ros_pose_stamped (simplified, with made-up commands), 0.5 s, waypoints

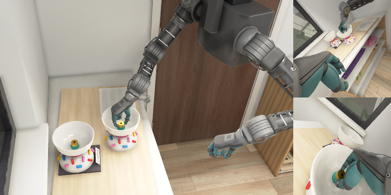R 579 37 130, 0 0 -100, 100 0 0, 18, tips 16 23 124, 15 68 126, 6 45 70, -11 42 62. L 320 448 212, 0 0 -100, -77 64 0, 30, tips 15 -25 124, 23 -69 126, 6 -69 125, -10 -40 66. Base. Camera 1008 1047 1183, -38 -68 -63, -89 45 4
right_pose: {position: {x: 0.5795, y: 0.0372, z: 0.1304}, orientation: {x: -0.708, y: -0.706, z: -0.002, w: 0.001}}
right_gripper: {position: 0.0185}
right_thumb: {thumb_x: 0.0158, thumb_y: 0.0227, thumb_z: 0.1245}
right_index: {index_x: 0.0146, index_y: 0.0677, index_z: 0.1255}
right_middle: {middle_x: 0.0063, middle_y: 0.0447, middle_z: 0.0696}
right_ring: {ring_x: -0.0107, ring_y: 0.0418, ring_z: 0.0623}
left_pose: {position: {x: 0.3201, y: 0.4480, z: 0.2122}, orientation: {x: 0.422, y: -0.907, z: 0.000, w: 0.002}}
left_gripper: {position: 0.0298}
left_thumb: {thumb_x: 0.0149, thumb_y: -0.0246, thumb_z: 0.1240}
left_index: {index_x: 0.0233, index_y: -0.0694, index_z: 0.1257}
left_middle: {middle_x: 0.0061, middle_y: -0.0693, middle_z: 0.1255}
left_ring: {ring_x: -0.0102, ring_y: -0.0402, ring_z: 0.0656}
base: {forward: 0.0000, left: 0.0000, turn_left: 0.000}

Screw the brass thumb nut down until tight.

right_pose: {position: {x: 0.5798, y: 0.0365, z: 0.1303}, orientation: {x: -0.708, y: -0.706, z: -0.001, w: 0.001}}
right_gripper: {position: 0.0046}
right_thumb: {thumb_x: -0.0017, thumb_y: 0.0334, thumb_z: 0.1248}
right_index: {index_x: 0.0318, index_y: 0.0585, index_z: 0.1248}
right_middle: {middle_x: 0.0063, middle_y: 0.0446, middle_z: 0.0689}
right_ring: {ring_x: -0.0107, ring_y: 0.0417, ring_z: 0.0615}
left_pose: {position: {x: 0.3204, y: 0.4477, z: 0.2124}, orientation: {x: 0.422, y: -0.907, z: 0.000, w: 0.002}}
left_gripper: {position: 0.0299}
left_thumb: {thumb_x: 0.0150, thumb_y: -0.0250, thumb_z: 0.1240}
left_index: {index_x: 0.0234, index_y: -0.0700, index_z: 0.1254}
left_middle: {middle_x: 0.0060, middle_y: -0.0698, middle_z: 0.1252}
left_ring: {ring_x: -0.0102, ring_y: -0.0404, ring_z: 0.0653}
base: {forward: 0.0001, left: -0.0001, turn_left: 0.000}
